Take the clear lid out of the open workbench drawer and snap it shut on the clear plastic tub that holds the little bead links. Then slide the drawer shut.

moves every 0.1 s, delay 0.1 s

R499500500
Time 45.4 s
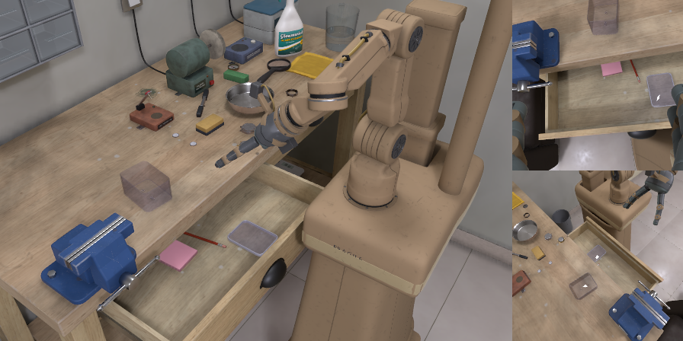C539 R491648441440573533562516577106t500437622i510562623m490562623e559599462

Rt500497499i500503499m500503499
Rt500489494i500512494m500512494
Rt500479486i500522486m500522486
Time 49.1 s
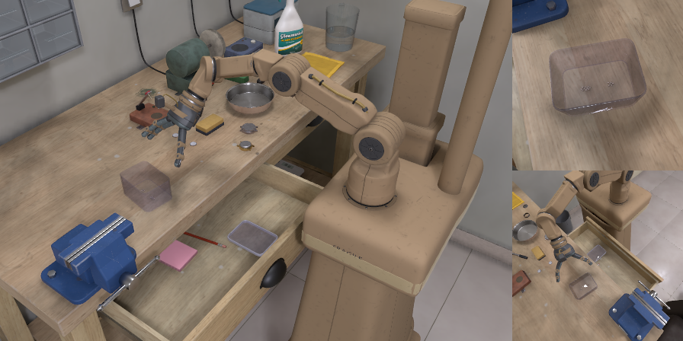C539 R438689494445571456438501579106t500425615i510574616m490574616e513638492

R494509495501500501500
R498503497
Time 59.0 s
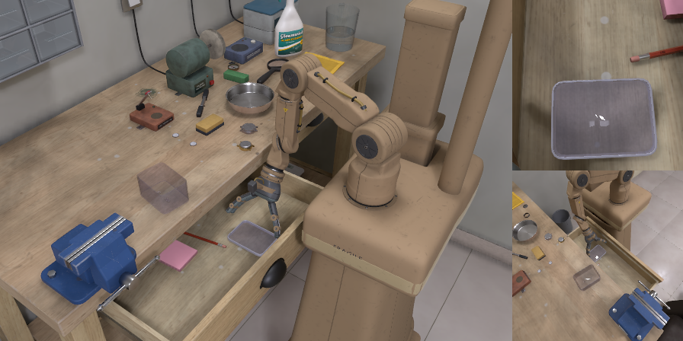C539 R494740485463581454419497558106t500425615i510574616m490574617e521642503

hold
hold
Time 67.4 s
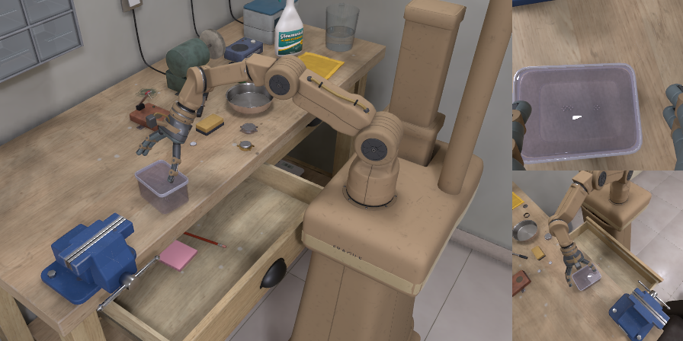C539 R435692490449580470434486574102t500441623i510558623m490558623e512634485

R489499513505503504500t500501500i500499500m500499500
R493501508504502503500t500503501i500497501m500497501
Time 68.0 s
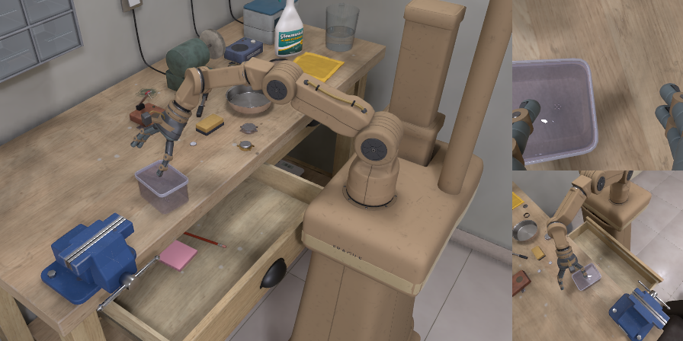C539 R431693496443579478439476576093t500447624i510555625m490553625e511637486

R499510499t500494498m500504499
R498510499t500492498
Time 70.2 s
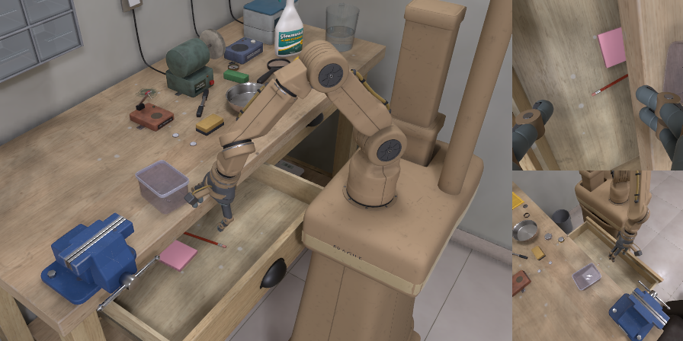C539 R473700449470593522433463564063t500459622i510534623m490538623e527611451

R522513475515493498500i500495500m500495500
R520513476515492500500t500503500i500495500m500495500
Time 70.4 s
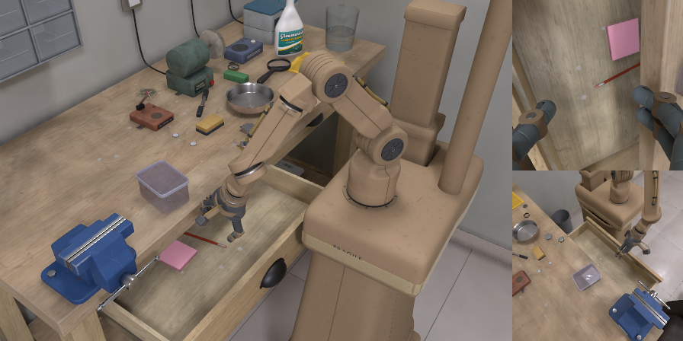C539 R478703444469590531429457555058t500461622i510531623m490535623e527613444

R519512478515491502500t500503500i500495500m500495500
R519512479514491502500t500504500i500495500m500495500
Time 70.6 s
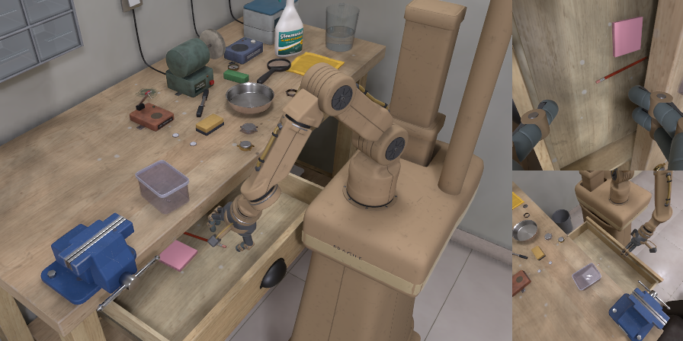C539 R483706439465585540426449544054t500463622i510529623m490533623e528616437

R518512480513490503500t500505500i500495500m500495500
R516512481513490504500t500505500i500495500m500495500
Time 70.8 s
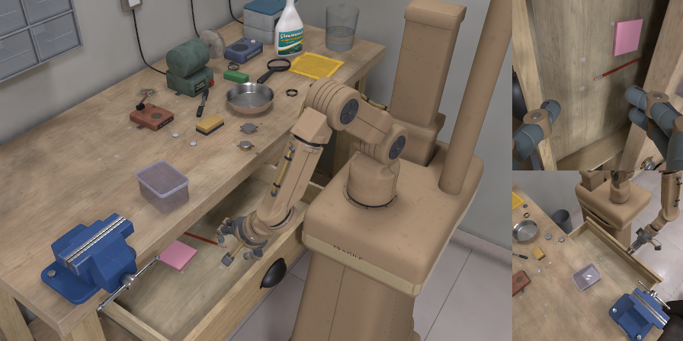C539 R487708434460579546425443533048t500465622i510526623m490530623e530620431

R515512481513490505500t500505500i500495500m500495500
R514514481512490506500t500505500i500495500m500495500
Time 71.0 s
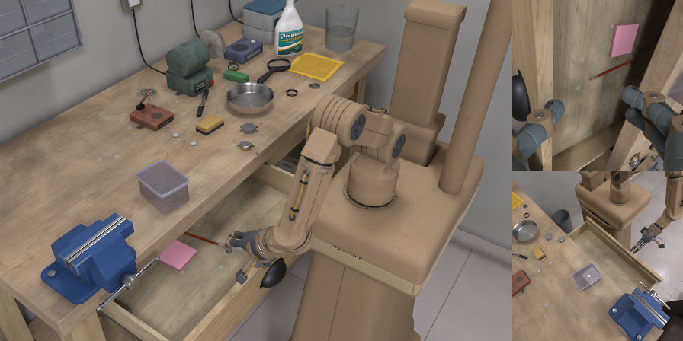C539 R490711430453572551425437520043t500468622i510523623m490527623e533624424

R513517481511489506500t500505500i500495500m500495500
R512521481511489507500t500505500i500495500m500495500
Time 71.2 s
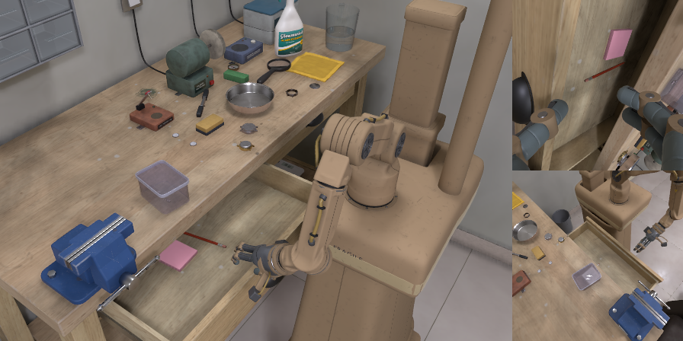C539 R493714425445565553427432508037t500471622i510520623m490524623e536630418

R511528481511489507500t500505500i500495500m500494500
R510535483511490507500t500505500i500495500m500494500
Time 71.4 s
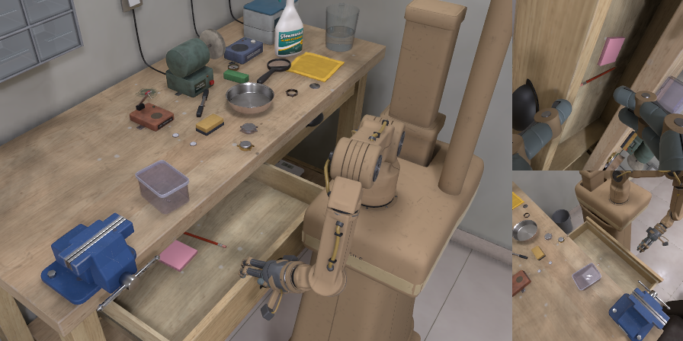C539 R496720421437556553432427495031t500474622i510517623m490521623e540640412

R506544489509493505500t500505500i500495500m500494500
R501550497507495502500t500505500i500495500m500494500
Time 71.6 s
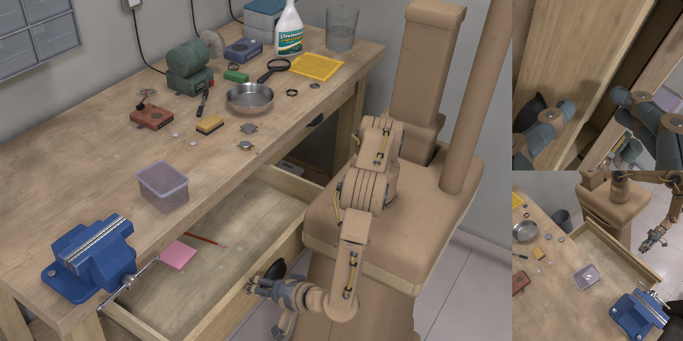C539 R497729418431549554436425486025t500477622i510515623m490518623e543653408

R499548505506497500500t500505500i500495500m500494500
R498541511505499500500t500505500i500495500m500494500
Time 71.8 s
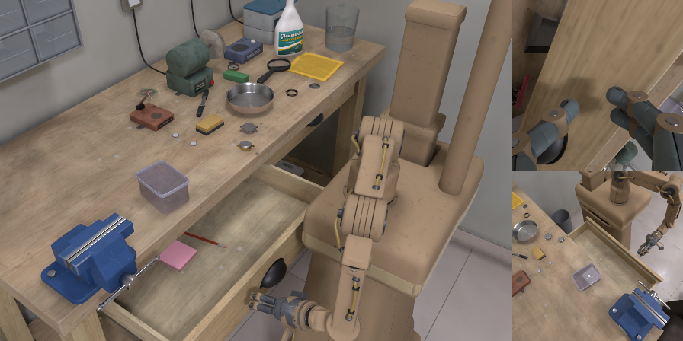C539 R497740419430545555437425480019t500480622i510512623m490514623e543666409

R494528513503499500500t500505500i500497500m500494500
R491515512501499499500t500505500
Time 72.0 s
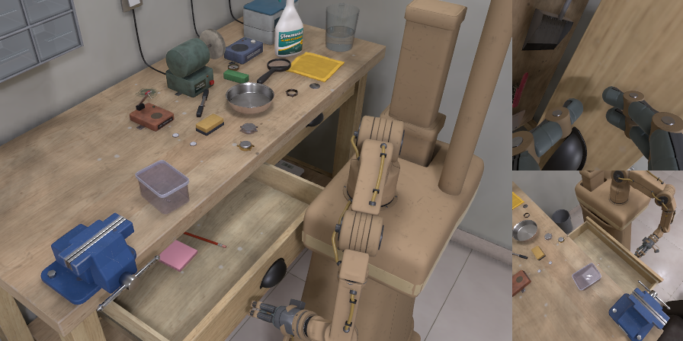C539 R496747422429543556437425477013t500483622i510509623m490511624e543674411

R493507507t500505500
R497502502500500499500t500505500
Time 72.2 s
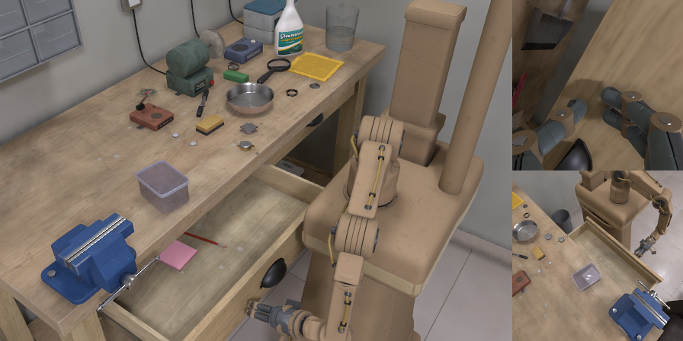C539 R495749424429543556437426477009t500486622i510509623m490509623e542675412

Rt500502499i500498499m500498499
Rt500505498i500495498m500495498
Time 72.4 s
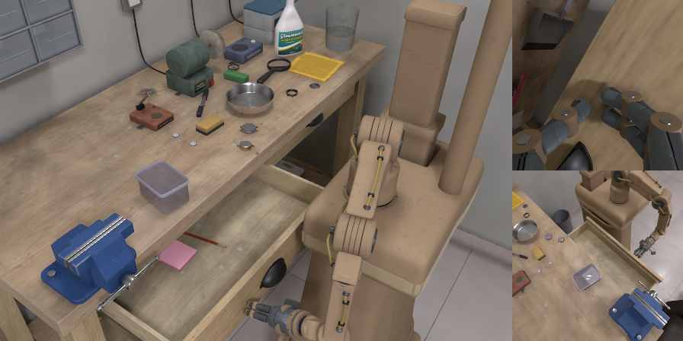C539 R495749424429543556436426477006t500488622i510508623m490508623e541675412

Rt500501500i500499500m500499500
Rt500505499i500497499m500497499
R499500501t500508497i500495498m500495498
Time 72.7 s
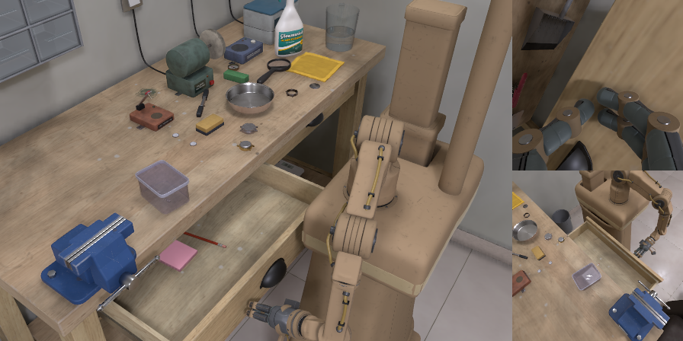C539 R495749424429543556436426477002t500490621i510506622m490506623e541675412

Rt500500501i500502501m500502501
R499500501m500504501
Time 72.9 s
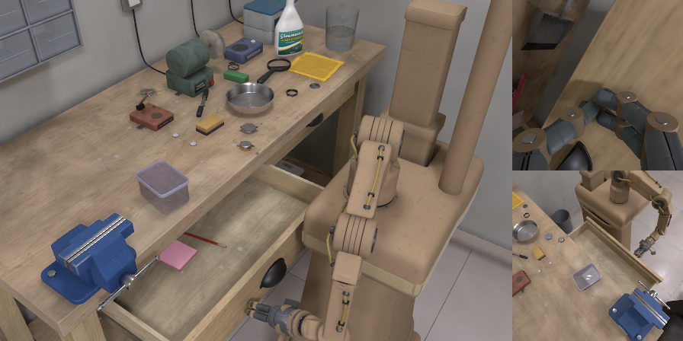C539 R495748424429543556436426477000t500494620i510504621m490504622e541675412

hold
hold
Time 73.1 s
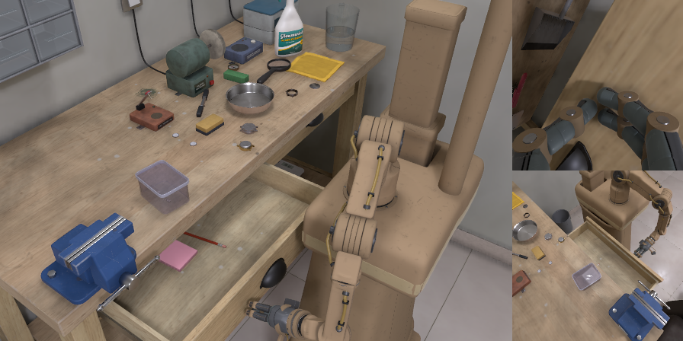C539 R495748424429543556436426477002t500491622i510508623m490508623e541674412

R495500503499500501500
R490500506
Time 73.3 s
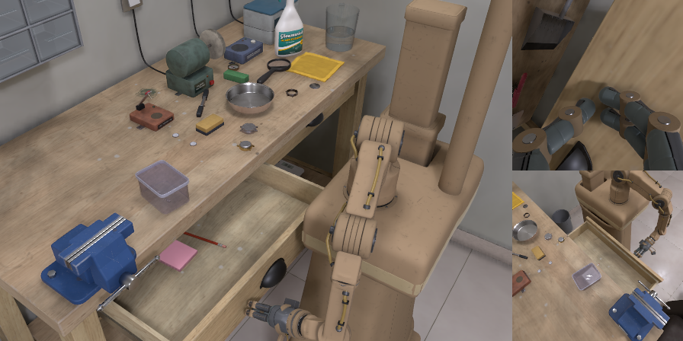C539 R494748425429543556437426478003t500491622i510508623m490508623e541674412

R486501510498500502500
R481501514497500503500
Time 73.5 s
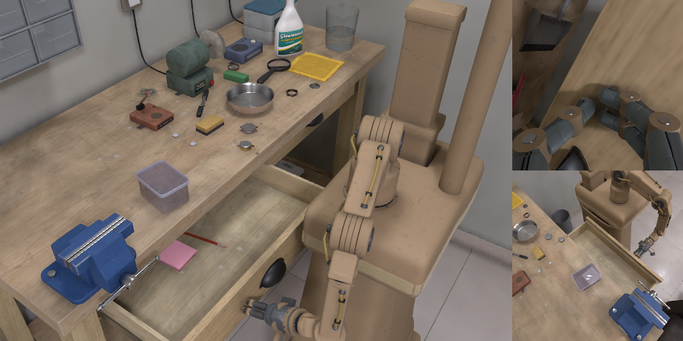C539 R491748426429543555438424479002t500491622i510508623m490505621e539674412

R475501519497500503500m500504503
R470501522496500504500m500505503
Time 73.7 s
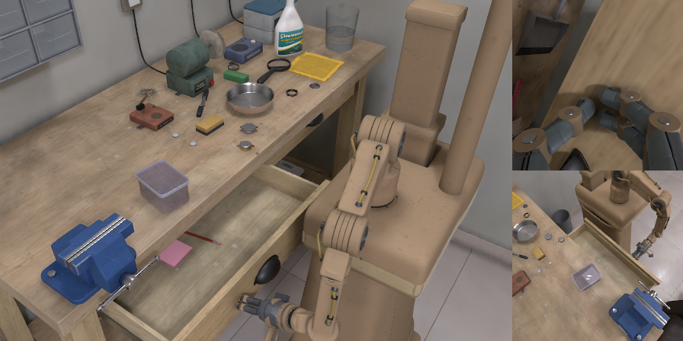C539 R486748430428543554440423480001t500491622i510508623m490505621e534674414

R466500524495500505500m500506503
R464500526495499505500m500507503
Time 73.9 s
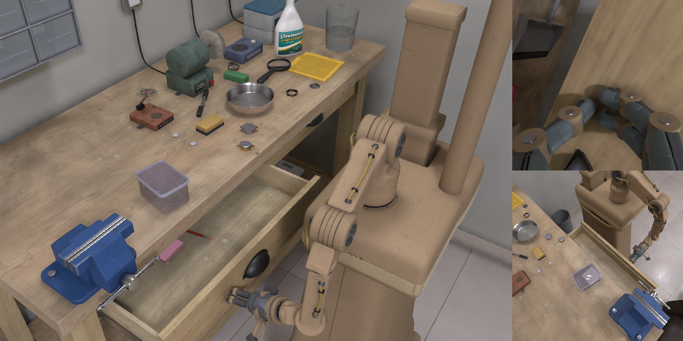C539 R479748435426542553443420484002t500491622i510508623m490505622e529674418

R464500526495499505500m500508503
R464500526495500505500m500508504
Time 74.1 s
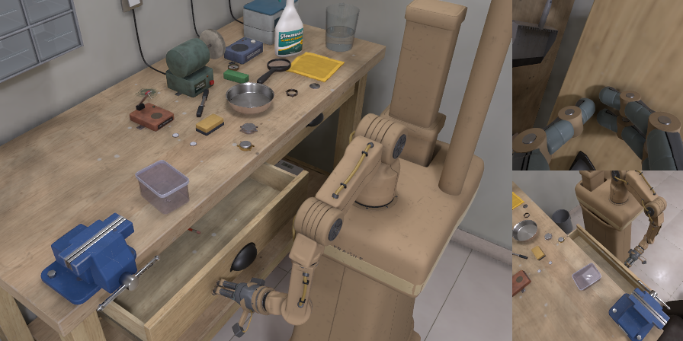C539 R471748441424541551446417487002t500491622i510508623m490506622e523674422

R464500526495500505500m500508504
R465500526495499506500m500509504
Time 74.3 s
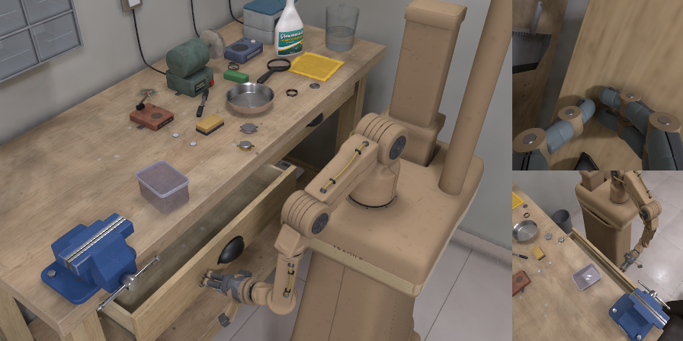C539 R463748447423540549449415490002t500491622i510508623m490506623e517674428

R465500525495499506500m500509503
R464500525495500505500
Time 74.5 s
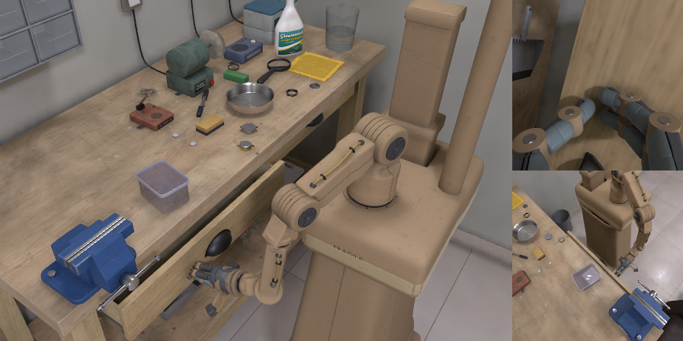C539 R455748452421539547453412493003t500491622i510508623m490507623e514676434

R467501523495500505500
R470500521496500505500m500508502
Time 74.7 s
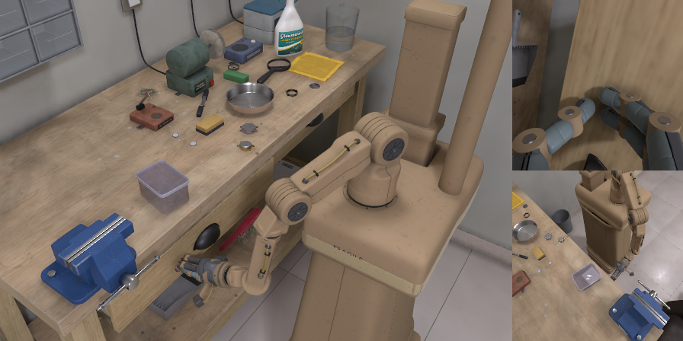C539 R448748458420537546456410497004t500491622i510508623m490510624e511678440

R476500517497499503500
R481500514497499503500
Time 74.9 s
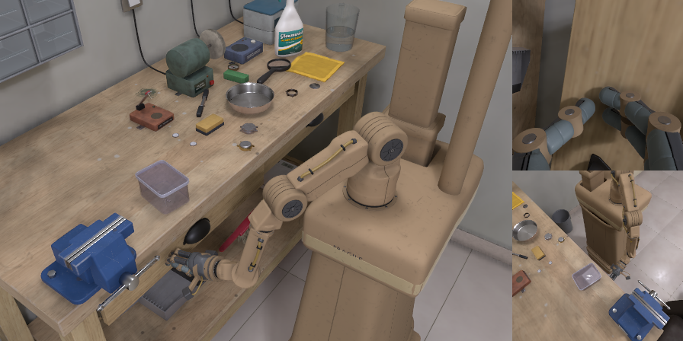C539 R442748462418536545459409499005t500491622i510508623m490512624e510680444

R485500510m500504501
R490500507499500501500m500503501
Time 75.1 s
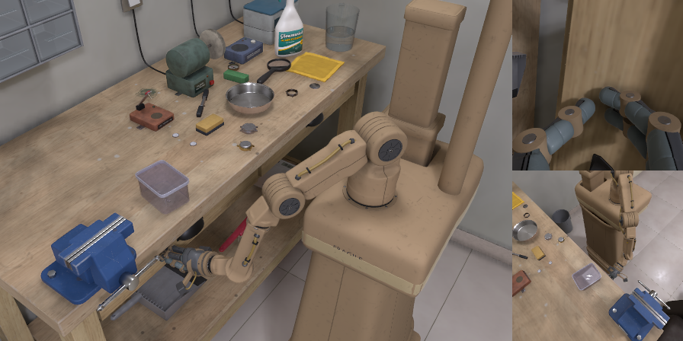C539 R439748464418535544461408500004t500491622i510508623m490510623e510682447

R493501505
R495502504499500500500
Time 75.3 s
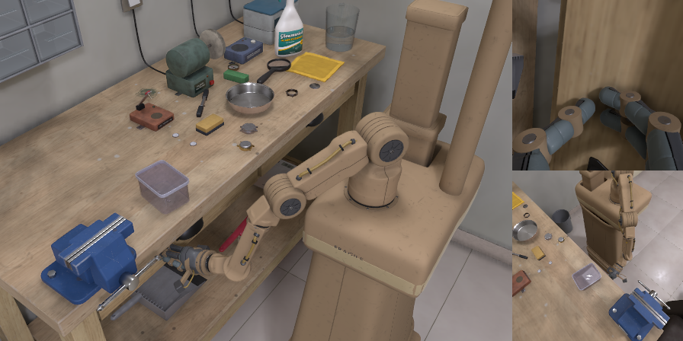C539 R439748464417535544461408500002t500491622i510508623m490507621e510682447

hold
Rm500509505
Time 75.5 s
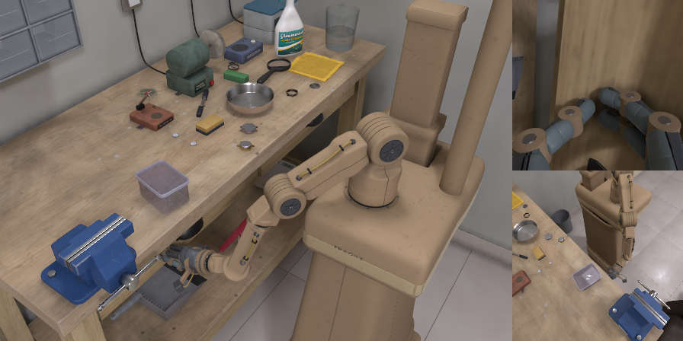C539 R438748464417535544461408501002t500491622i510508623m490506621e510682447

R497502502t500497500i500504500m500513506
R504502497t500491500i500511500m500521505
R513501491t500486500i500516500m500529504
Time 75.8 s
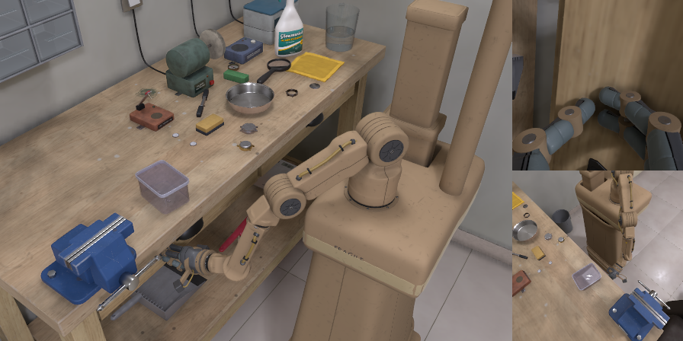C539 R439748464417535544461408501005t500489622i510510623m490507622e510682447

R522499484t500483500i500517500m500533500
R529499479t500482500i500518500
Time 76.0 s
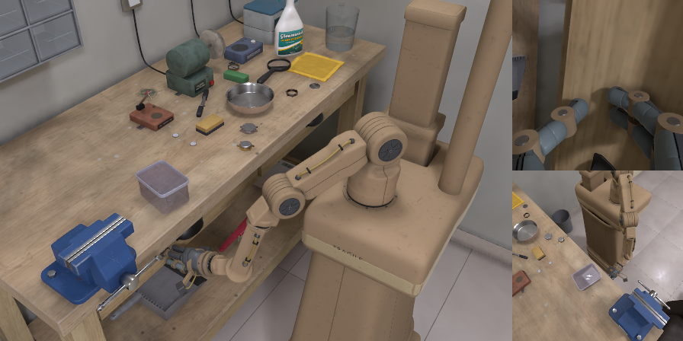C539 R442748462417535544461408501028t500480623i510519623m490526625e510679443

R530498478t500485500i500515500m500509498
R527498480m500500499
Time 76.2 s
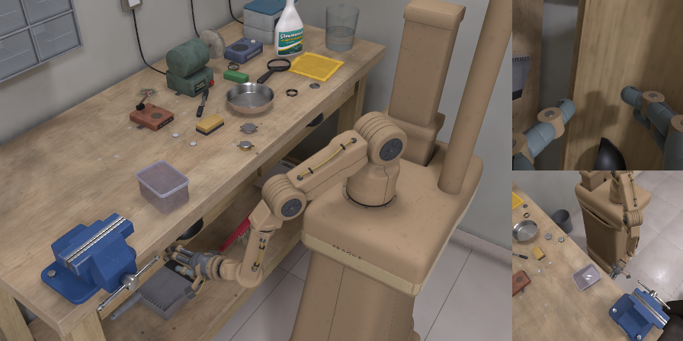C539 R449748457417535544461408501050t500470623i510529623m490540624e512677438

R521499484m500497500
R516500489m500497500
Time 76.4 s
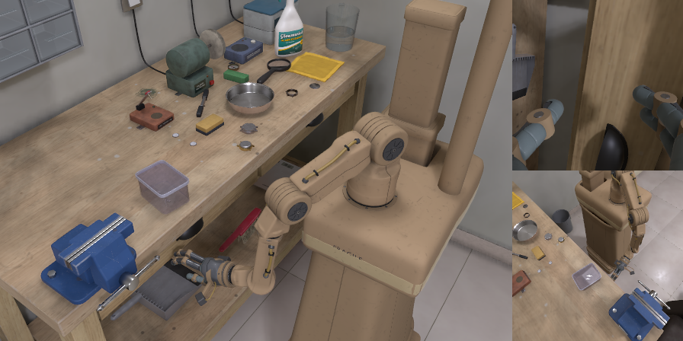C539 R455747453417535544461408501059t500464623i510535623m490539623e514676434

R509500494
hold
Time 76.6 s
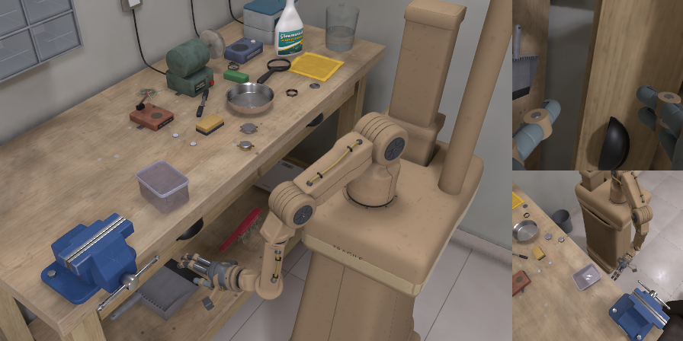C539 R458747450417535544461408501060t500463623i510536623m490538623e515675432

hold
hold
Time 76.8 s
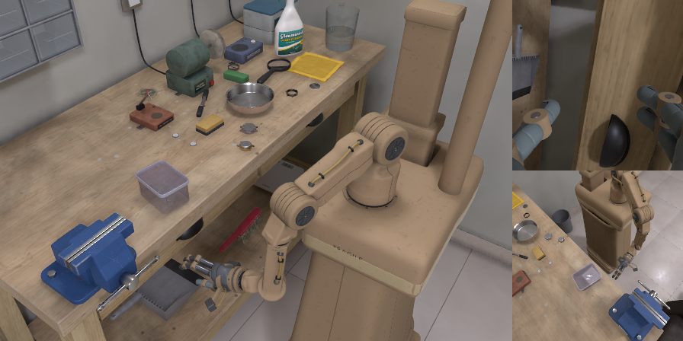C539 R458747450417535544461408501059t500463623i510536623m490537623e515675432

hold
hold
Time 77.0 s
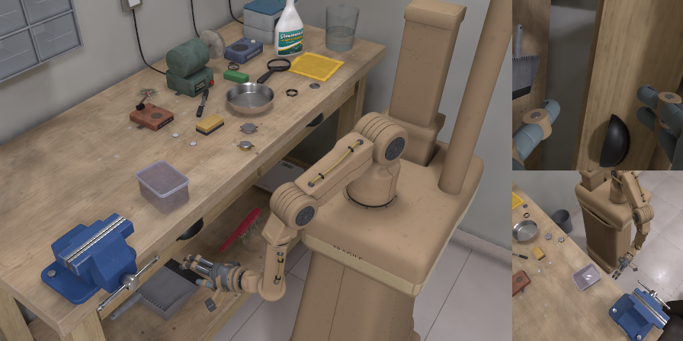C539 R458747450417535544461408501059t500463623i510536623m490537623e515675432

hold
hold
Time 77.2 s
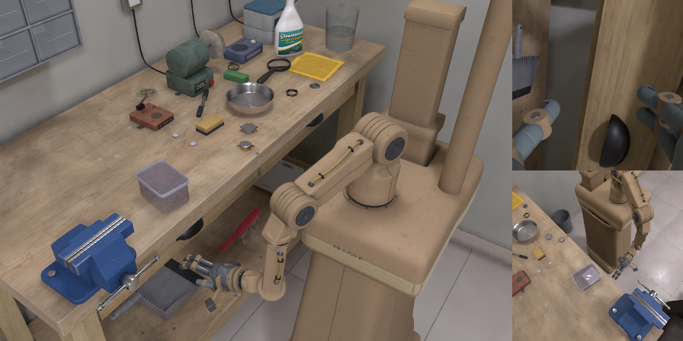C539 R458747450417535544461408501059t500463623i510536623m490537623e515675432

hold
hold
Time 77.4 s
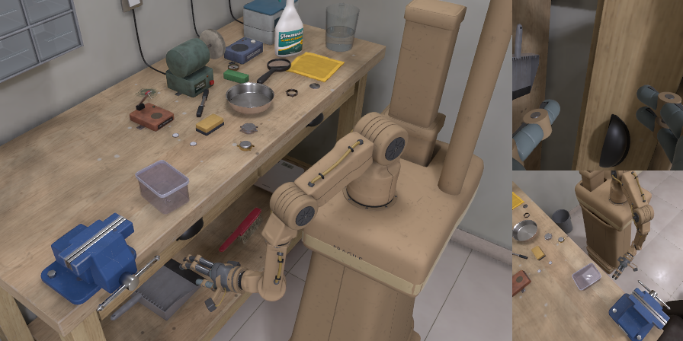C539 R458747450417535544461408501059t500463623i510536623m490537623e515675432

done
